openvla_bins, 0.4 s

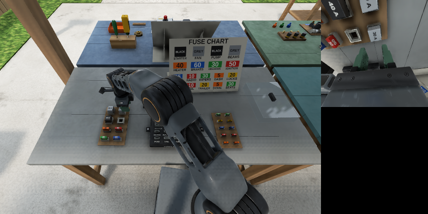R -175 -7 782, 0 59 81, 0 -81 59, 38. Base. Head 8 54. Camera 702, 0 -59 -81

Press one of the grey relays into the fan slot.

109 129 137 128 128 128 102 128 128 128 128 128
